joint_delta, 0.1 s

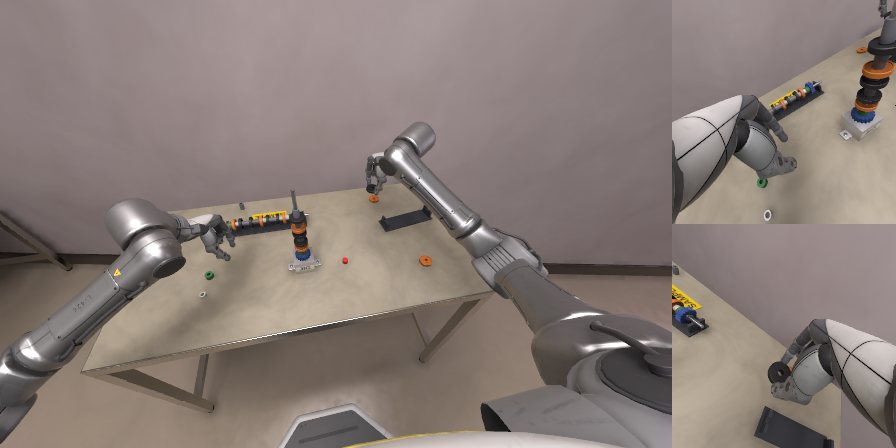R joints 40 36 -23 99 38 -82 30, 735 -252 928, 0 9 -100, 99 15 1, 20, tips 14 26 134, 17 76 135, 7 48 68, -11 47 60. L joints 27 47 -31 129 41 -82 57, 571 190 904, -8 -24 -97, -99 14 5, 16, tips 15 -28 135, 17 -73 135, 6 -47 80, -11 -44 71. Torso joints 703. Base. Camera 135 -15 1403, 68 -13 -72, -19 -98 0

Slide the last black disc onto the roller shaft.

R525494494548549454485485t500511498i501489498m500500500r500500500 L449508493513418481548501t500500500i500499501m500500500r500500500 B500500500
